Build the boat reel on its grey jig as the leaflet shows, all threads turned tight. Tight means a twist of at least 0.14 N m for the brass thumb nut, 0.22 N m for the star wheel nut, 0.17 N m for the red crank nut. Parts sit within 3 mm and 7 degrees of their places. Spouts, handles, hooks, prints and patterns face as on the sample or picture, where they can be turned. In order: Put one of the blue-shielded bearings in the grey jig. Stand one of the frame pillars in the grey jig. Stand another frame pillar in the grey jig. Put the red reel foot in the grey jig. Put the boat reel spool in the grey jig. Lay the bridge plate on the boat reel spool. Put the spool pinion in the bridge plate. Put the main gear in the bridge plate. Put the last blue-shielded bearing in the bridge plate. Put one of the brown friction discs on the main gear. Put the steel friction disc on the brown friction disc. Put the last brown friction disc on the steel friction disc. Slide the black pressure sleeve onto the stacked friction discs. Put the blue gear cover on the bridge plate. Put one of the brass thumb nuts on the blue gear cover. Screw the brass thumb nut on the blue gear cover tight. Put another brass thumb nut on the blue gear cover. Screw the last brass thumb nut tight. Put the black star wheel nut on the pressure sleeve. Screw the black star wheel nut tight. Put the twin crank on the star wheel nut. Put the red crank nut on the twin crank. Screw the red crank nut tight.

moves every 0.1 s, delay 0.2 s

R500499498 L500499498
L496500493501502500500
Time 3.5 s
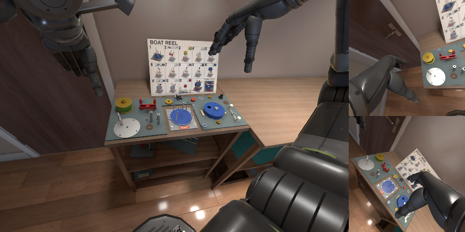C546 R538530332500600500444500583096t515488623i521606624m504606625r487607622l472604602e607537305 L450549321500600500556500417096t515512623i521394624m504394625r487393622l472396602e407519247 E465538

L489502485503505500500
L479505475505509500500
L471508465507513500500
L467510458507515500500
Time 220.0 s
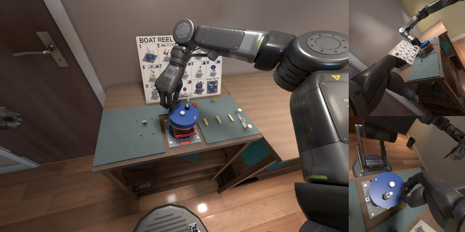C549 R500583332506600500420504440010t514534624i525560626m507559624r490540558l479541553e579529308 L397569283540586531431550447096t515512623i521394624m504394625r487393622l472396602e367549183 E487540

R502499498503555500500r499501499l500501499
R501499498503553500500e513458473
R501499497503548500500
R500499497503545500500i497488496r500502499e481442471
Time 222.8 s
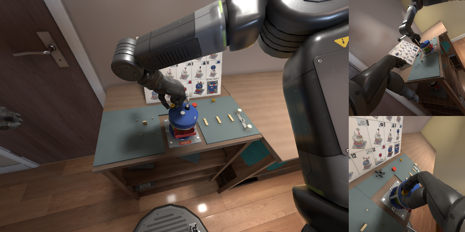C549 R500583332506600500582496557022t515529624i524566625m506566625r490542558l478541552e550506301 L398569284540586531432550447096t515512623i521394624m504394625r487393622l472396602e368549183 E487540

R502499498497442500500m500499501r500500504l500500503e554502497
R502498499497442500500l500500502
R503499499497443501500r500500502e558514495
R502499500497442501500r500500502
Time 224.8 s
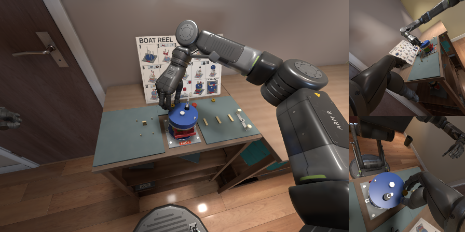C549 R500583332505600500453502412026t515527625i524567626m506567626r490540566l479539560e566545314 L397569284540587531431550447096t515512623i521394624m504394625r487393622l472396602e368549183 E487540

R501499500499458499500t500506500i500494500m500494500e462468496
R501499499499462500500e466460492
R501498499499473500500t500506500i500494500m500494500e475467491
R501498500t500505500i500498500m500494500
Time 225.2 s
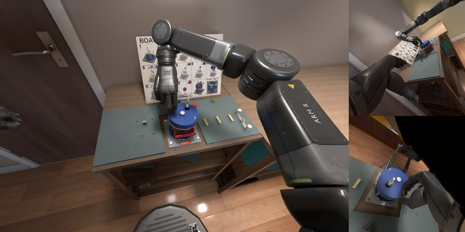C549 R500583332505600500518499402017t515531625i524563626m506563626r490540566l479539560e552534313 L398569283540586531431550447096t515512623i521394624m504394625r487393622l472396602e368549183 E487540

Rt500501499i500498499m500499499
Rt501508497i499495498m500497498r500500499l500500499
Rt501513495i499492497m500494496r500500497l501500497
R501499499501502500500t502519493i498489496m499490495
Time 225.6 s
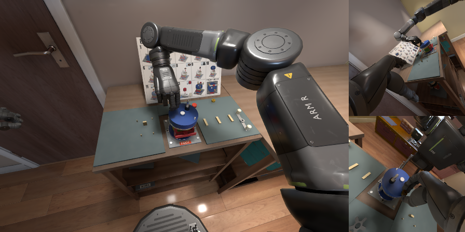C549 R500583332505600499530498405013t515533624i524562625m506561625r490540566l478539560e548531312 L398569284540586531431550447096t515512623i521394624m504394625r487393622l472396602e368549183 E487540

R501499499501513500500t502519493i498489496m499489495r500500497l501501497
R502499499502527500500t501516494i498491497m500491496r500500497l501501497e518497500
R502499499503542500500t501513496i498492498m500494498r500500497
R502499499503551500500r500500497l500500498e541492497
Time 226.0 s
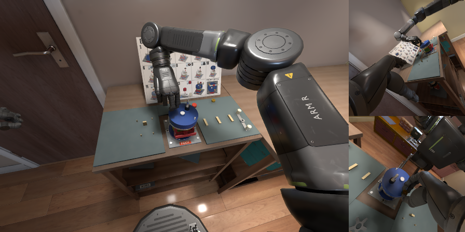C549 R500583332506600500514499401010t515535624i524561625m506559624r490540562l479540556e551530312 L398569284540586531432550447096t515512623i521394624m504394625r487393622l472396602e368549183 E487540

R503499499503557501500t502515495i498491497m500493497r500500497l500500498e554501496
R503499499503559501500t502514496i498493498m500494498l500500498e558506494
R502499499503559500500t502516494i498492497m500493497r500501498l500501498
R502499498503558500500t503518494i498491497m500492497r500501498
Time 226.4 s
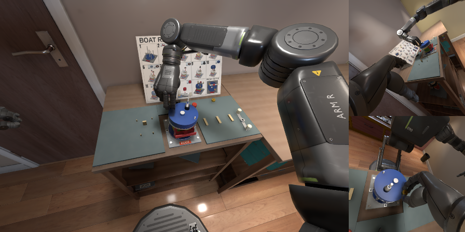C549 R500583332506600500455503411010t514534624i524560625m506559625r490540559l479540553e570530311 L398569283540586531432550447096t515512623i521394624m504394625r487393622l472396602e368549183 E487540

R502499498504558500500t503520492i498490496m500491496e547485478
R501499498504557500500r499501499l500501499e537474475
R501499498503555500500i498490497
R501499498503552501500r500501499e511457473
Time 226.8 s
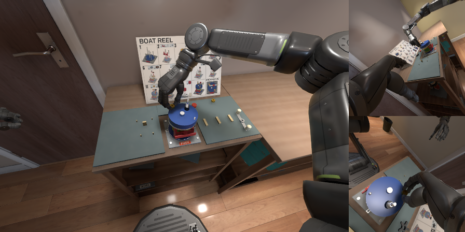C549 R500583332506600500403506477010t514534624i524560625m506559625r490541557l479541551e587525303 L397569284540586531432550447096t515512623i521394624m504394625r487393622l472396602e367549183 E487540

R501499498503548501500
R500499498503544500500
R499500498502540499500e463439470
R500499498502538499500e451440468
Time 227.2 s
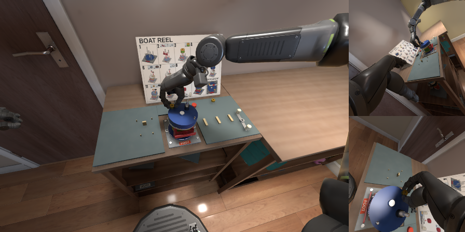C549 R500583332505600500409504541010t514534624i524559625m506559625r490542556l478542551e588508293 L397569284540586531431550447096t515512623i521394624m504394625r487393622l472396602e367549183 E487540

R500499498502537499500e452454473
R501499498503536499500t506520493r499501500e463473483
R500500498503540499500e474491498
R500500498503546499500e478504511
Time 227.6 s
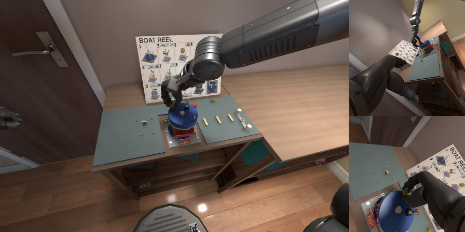C549 R500583332505600499435504576010t512534624i524559625m506560625r490542556l478542551e572490283 L397569284540586531431550447096t515512623i521394624m504394625r487393622l472396602e367549183 E487540

R499500499503553499500e476514523
R499500499503556499500e473523530
R499499499503558499500e464523528
R499499500503559499500e459523525
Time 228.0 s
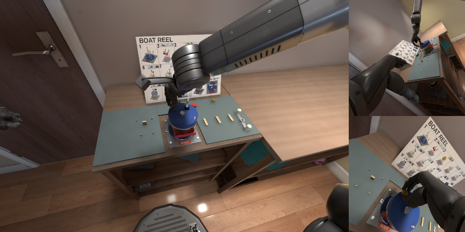C549 R500583332505600500492501600010t514535624i524560625m506560625r490543556l478542551e564494290 L397569284540587531431550447096t515512623i521394624m504394625r487393622l472396602e367549183 E487540

R499499500503559499500e460531527
R499500500503558499500e463532524
R500500500503558499500
R500499500503558499500
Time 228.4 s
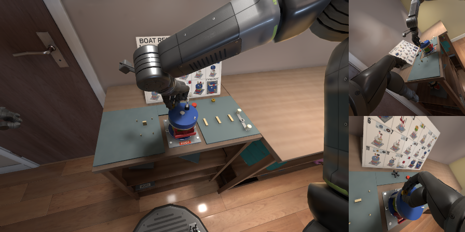C549 R500583332504600500564497577010t514535624i524560625m506560625r490543556l478542551e551504300 L397569284540586531432550447096t515512623i521394624m504394625r487393622l472396602e368549183 E487540

R500499500502554499500t503510497i499495498m500495498
R500499500501544499500t499500500i500499500m500499500e477515505
Rt500499500i500501500m500501500
R501499499500497500500t500498500i500501500m500501500
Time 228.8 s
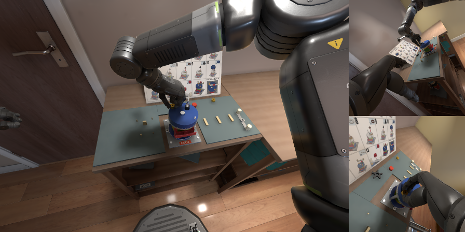C549 R500583332505600500599495514011t514535624i524561626m506560625r490543556l478542551e540511303 L398569284540586531431550447096t515512623i521394624m504394625r487393622l472396602e368549183 E487540

R501500498499472500500t501498500i499502500m500502500
R501499498498454500500t501497500i499502500m500502500e519486495
R501499498497445500500t501494500i500506499m500506499r500499502l500499503
R502498499497442500500m500506499r500498506e537485494
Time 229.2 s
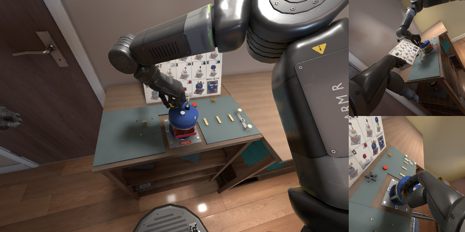C549 R500583332505600500595495531017t514532624i523563626m506563626r490543556l478542551e543509302 L398569284540586531431550447096t515512623i521394624m504394625r487393622l472396602e368549183 E487540

R502499499497442500500i500503500m500503500r500500505l501498506
R502499499497442500500r500500503
R502499499497442501500m500499500r500500502l500500503e554503497
R502499499497442501500r500500502l500500502
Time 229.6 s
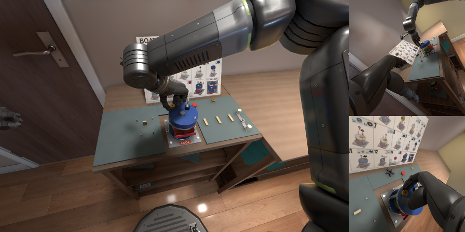C549 R500583332506600500546498589026t514527624i524568625m506568625r490542562l479539557e559505301 L398569284540586531432550447096t515512623i521394624m504394625r487393622l472396602e368549183 E487540

R503499499497442500500r500500502
R502499499497442500500r500500502e556521495
R502499500497445500500l501500501
R502499500497449501500r500499501
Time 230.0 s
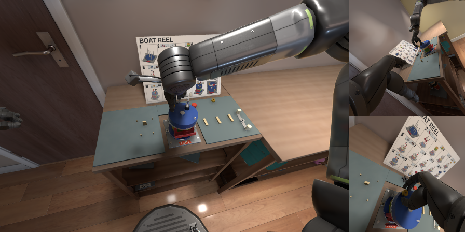C549 R500583331506600500480501598026t514527624i523568625m506568625r490541564l478539558e581511299 L397569284540586531431550447096t515512623i521394624m504394625r487393622l472396602e367549183 E487540

R502499501497453501500r500499501
R502499502497455501500
R501499501498455501500e514539509
R501500501498454500500e507552515 Le500501500
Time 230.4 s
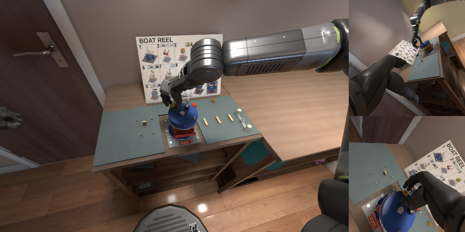C549 R500583331506600500418505558026t514527624i523568625m506568625r490540565l479539559e593521298 L397569284540586531431550447096t515512623i521394624m504394625r487393622l472396602e367549183 E487540

R502500501498451500500e496558520
R503499501497448500500
R502500500497444500500
R501499500497442501500
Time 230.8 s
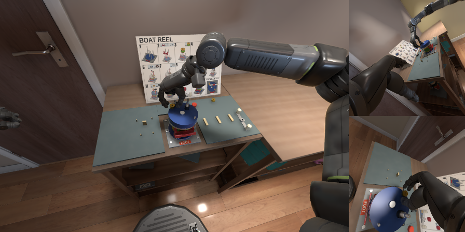C549 R500583332506600500400506507026t514527624i523568625m506568625r490540566l479539559e592540305 L397569283540586531432550447096t515512623i521394624m504394625r487393622l472396602e367549183 E487540

R500499500497441501500
R500499500497441500500e448503517
R500499500498442500500
R500499500498443500500e444494510
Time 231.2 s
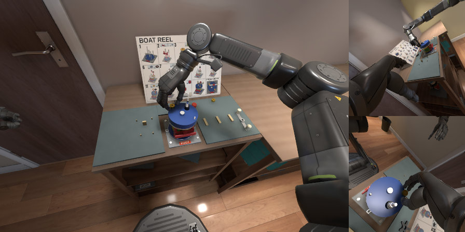C549 R500583332505600499429503429026t514527624i523568625m506568625r490540566l479539559e577545312 L397569283540587531431550447096t515512623i521394624m504394625r487393622l472396602e367549183 E487540

R500500500498447500500e449491506
R500499500498452499500t501499500i500499500e456481500
R501499500499457499500t501503501i500495500m500496500e462469496
R501498500499462499500e466460491
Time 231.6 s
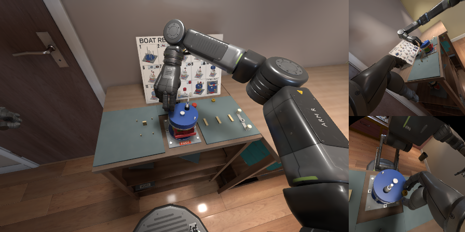C549 R500583332504600499485500401026t514527624i523568625m506568625r490540566l479539559e558542315 L397569283540586531431550447096t515512623i521394624m504394625r487393622l472396602e368549183 E487540

R502499499500473500500t500504500i500495500m500496500e475465492
R501499499500487500500t500505500i500495500m500495500
Rt500505500i500494500
R501499501500500500500t500504500i500499500m500495500
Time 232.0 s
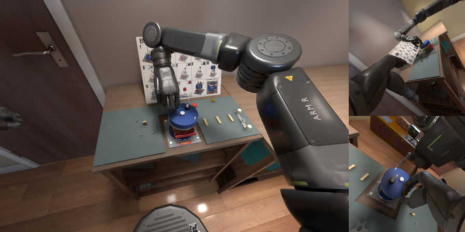C549 R500583332505600500529499404018t515530624i524562626m506563625r490540566l479539559e549530312 L398569283540586531432550447096t515512623i521394624m504394625r487393622l472396602e368549183 E487540

R501499500t500504499i499496499m500498499
R501499500500503500500t501511496i499492497m500494497r500500498l500500498
R501499500501513500500t502518493i498488495m500491495r500500497
R502499500502526500500t501514495i498490497m500493497l501500497e518499500
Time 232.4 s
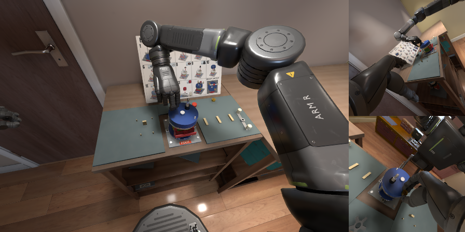C549 R500582332505600500530498405013t515533625i524561626m506561626r490540566l479539559e548530312 L398569283540586531431550447096t515512623i521394624m504394625r487393622l472396602e368549183 E487540

R502499499503541500500i498490497r500500497
R502499499503552500500t502515495i498489497m499492497r500500497l501501498e541492497
R502499499503558501500t504518494i498489496m499491496l500500498e553497495
R502499499503558501500t504513496i498492497m500494497r500500497l500500498e558505493
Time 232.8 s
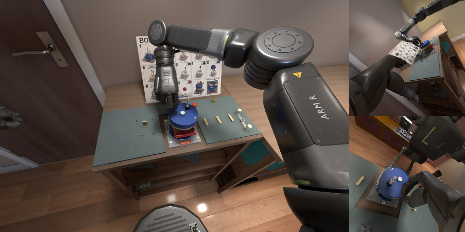C549 R500583332506600500482501402010t514534624i524559626m506560625r490540561l479540556e559529312 L398569283540586531431550447096t515512623i521394624m504394625r487393622l472396602e368549183 E487540

R502498499503558501500t504515495i498491497m500493497l500500498
R502498499503558500500t504517494r500501497l500501498
R501498498503558500500t504518493i497490496m500492496l500501498
R501499498504558500500t504519493i497489496m500491496e538475475
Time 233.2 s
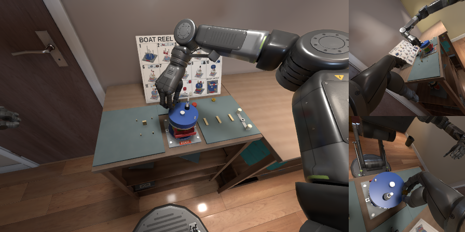C549 R500583332506600500419505442010t514534624i525559626m506560625r490540558l479540553e580529308 L397569283540586531431550447096t515512623i521394624m504394625r487393622l472396602e367549183 E487540

R501499498504555501500t505519493r500501499l500501499
R501498498503552501500l500501499e511456473
R500499498502548501500
R500499498502544500500r500501499
